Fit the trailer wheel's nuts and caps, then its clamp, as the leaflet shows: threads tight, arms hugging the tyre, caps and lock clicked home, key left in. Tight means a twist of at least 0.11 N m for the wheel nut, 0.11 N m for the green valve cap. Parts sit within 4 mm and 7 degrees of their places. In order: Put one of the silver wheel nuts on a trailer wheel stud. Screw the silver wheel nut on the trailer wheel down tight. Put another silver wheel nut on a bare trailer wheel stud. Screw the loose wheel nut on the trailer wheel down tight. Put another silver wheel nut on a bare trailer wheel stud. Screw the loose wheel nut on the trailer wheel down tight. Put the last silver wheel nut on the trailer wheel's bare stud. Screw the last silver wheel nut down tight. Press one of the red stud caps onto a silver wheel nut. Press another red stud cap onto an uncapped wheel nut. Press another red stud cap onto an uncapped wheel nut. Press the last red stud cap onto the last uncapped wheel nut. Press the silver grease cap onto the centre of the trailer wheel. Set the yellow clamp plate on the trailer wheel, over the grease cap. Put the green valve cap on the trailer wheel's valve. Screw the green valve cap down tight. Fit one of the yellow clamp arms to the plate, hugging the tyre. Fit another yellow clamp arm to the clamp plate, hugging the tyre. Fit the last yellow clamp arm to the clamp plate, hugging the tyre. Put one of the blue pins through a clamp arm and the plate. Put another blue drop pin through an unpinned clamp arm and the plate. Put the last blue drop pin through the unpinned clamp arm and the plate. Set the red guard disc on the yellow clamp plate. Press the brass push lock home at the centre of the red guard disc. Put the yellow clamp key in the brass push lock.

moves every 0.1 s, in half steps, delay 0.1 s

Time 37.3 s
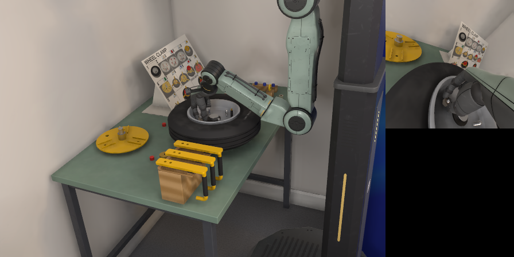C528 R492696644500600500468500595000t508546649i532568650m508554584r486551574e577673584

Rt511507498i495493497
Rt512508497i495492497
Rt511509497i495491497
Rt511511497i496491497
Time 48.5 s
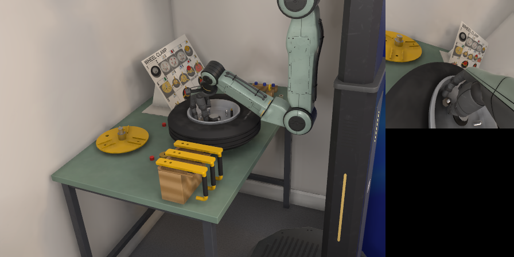C528 R492696644500600500468500595000t504544649i536570650m508554584r486551574e577673584

Rt509510498i494490497
Rt510506499i496494498
Ri496494497
Rt511506499i496494497
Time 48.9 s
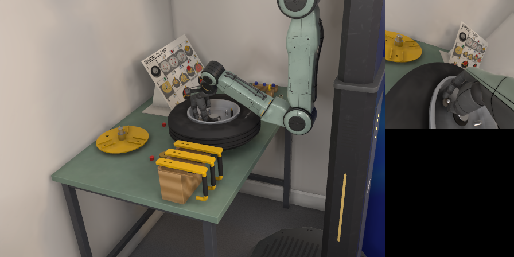C528 R492696644500600500468500595000t508545649i532568650m508554584r486551574e578673584

Rt511507498i495493497
Rt511508497i494493497
Rt511509497i494492497
Rt511510496
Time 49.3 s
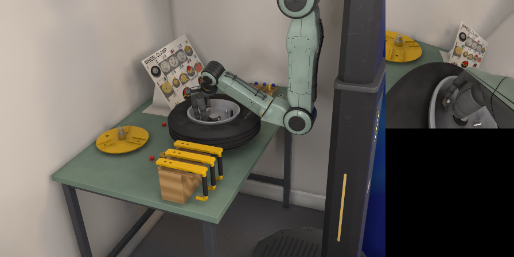C528 R492696644500600500468500595003t514541649i525572650m508554584r486551574e578673584

Rt510511496i498490496
hold
Rt503498500i499502500
Rt502496500i499505500
